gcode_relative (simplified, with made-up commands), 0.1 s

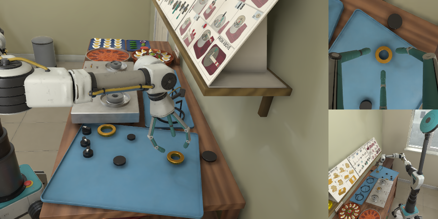R 437 -685 79, 29 -17 -94, -68 -73 -8, 75, tips 0 -44 200, 38 22 199, -38 22 200. Base. Camera -122 -1160 665, 61 59 -53, 72 -69 8

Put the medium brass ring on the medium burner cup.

G91 G1 X0.0 Y0.0 Z0.0 A0.0 B0.0 C0.0 S75.0
